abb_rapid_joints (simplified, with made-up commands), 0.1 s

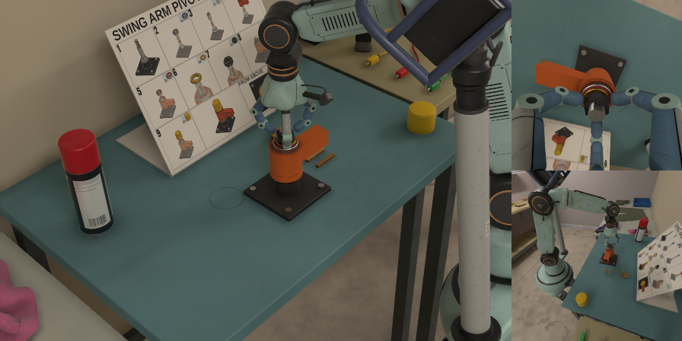R joints -28 3 97 -5 72 -48, 379 185 153, 0 -1 -100, 23 97 -1, 44, tips 0 -30 132, 26 15 133, -26 15 133. Torso joints 247. Base. Camera -506 1112 1104, 56 -53 -63, -72 -70 -5
MoveAbsJ [-27.5,3.1,97.0,-4.9,71.8,-48.0], v10, fine, tool0;
g_MoveTo 44.0;
Set_thumb [0.0,-29.6,132.4];
Set_index [26.1,15.2,132.7];
Set_middle [-26.2,15.2,132.6];
Set_torso [246.5];
Set_base [0.0,0.0,0.0];

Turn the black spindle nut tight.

MoveAbsJ [-27.6,3.3,96.8,-5.0,72.1,-73.8], v10, fine, tool0;
g_MoveTo 44.7;
Set_thumb [0.0,-30.4,132.4];
Set_index [26.2,15.1,132.7];
Set_middle [-26.0,15.4,132.6];
Set_base [0.1,0.1,0.0];
